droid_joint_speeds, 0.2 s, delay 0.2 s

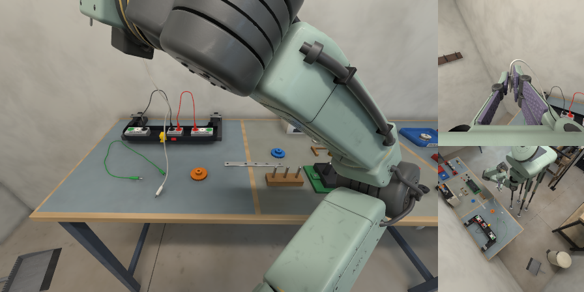R joints 53 98 -21 133 75 -65 -107, 554 163 457, 71 70 10, 68 -65 -34, 9. Torso joints 550. Base. Head 0 38. Camera 243 0 442, 79 0 -61, 0 -100 0

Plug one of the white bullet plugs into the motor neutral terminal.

[-0.27, 0.56, -0.43, -0.47, -0.28, 0.23, -0.73, 1.00, 0.001, 0.000, 0.000, 0.00, 0.00, 0.00]
